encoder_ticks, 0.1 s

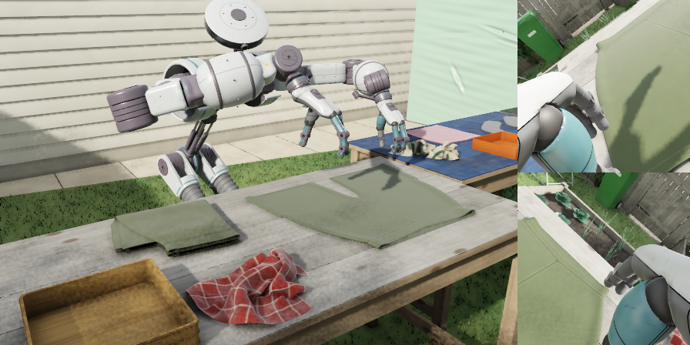R joints 131 59 -79 115 68 -82 56, 746 -245 1020, 0 0 -100, 100 0 0, 119, tips 21 -12 152, 30 128 154, 6 129 154. L joints 123 70 -86 122 69 -61 37, 690 265 894, 0 0 -100, -94 35 0, 55, tips 21 -20 153, 30 -96 154, 6 -96 155. Torso joints 299. Base. Camera 1473 -1285 1383, -65 69 -33, 73 68 -2
3534,2724,1149,3359,2825,1116,2683,119,21,-12,152,30,128,154,6,129,154,3445,2850,1072,3440,2837,1352,2464,55,21,-20,153,30,-96,154,6,-96,155,299,0,0,2048

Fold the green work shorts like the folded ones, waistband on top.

3521,2672,1143,3320,2801,1119,2696,104,21,-3,153,30,118,155,6,119,154,3445,2850,1072,3439,2837,1353,2464,55,21,-20,153,30,-96,154,6,-95,154,299,0,0,2048
